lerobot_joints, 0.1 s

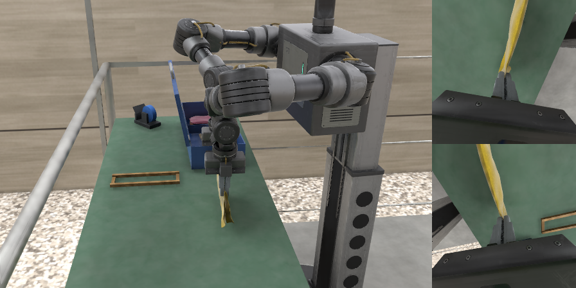R joints 99 -8 -109 109 -70 4 123, 374 15 140, -1 -6 -100, 99 -11 0, 2. L joints 101 32 -116 131 -64 -6 88, 394 201 140, -1 -8 -100, -99 11 0, 2. Torso joints 778. Base. Camera 615 1271 786, -16 -90 -41, -98 18 0
{"right_j1.pos": 99.4, "right_j2.pos": -8.3, "right_j3.pos": -109.4, "right_j4.pos": 109.4, "right_j5.pos": -70.4, "right_j6.pos": 4.2, "right_j7.pos": 123.0, "right_grip.pos": 2, "left_j1.pos": 100.8, "left_j2.pos": 32.2, "left_j3.pos": -116.4, "left_j4.pos": 130.5, "left_j5.pos": -63.9, "left_j6.pos": -5.7, "left_j7.pos": 88.3, "left_grip.pos": 2, "t1.pos": 778.3, "forward.pos": 0.0, "left.pos": 0.0, "turn_left.pos": 0.0}

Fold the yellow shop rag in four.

{"right_j1.pos": 99.3, "right_j2.pos": -8.3, "right_j3.pos": -109.4, "right_j4.pos": 109.4, "right_j5.pos": -70.4, "right_j6.pos": 4.2, "right_j7.pos": 122.9, "right_grip.pos": 2, "left_j1.pos": 100.8, "left_j2.pos": 32.2, "left_j3.pos": -116.4, "left_j4.pos": 130.6, "left_j5.pos": -63.9, "left_j6.pos": -5.8, "left_j7.pos": 88.3, "left_grip.pos": 2, "t1.pos": 778.3, "forward.pos": 0.1, "left.pos": 0.0, "turn_left.pos": 0.0}
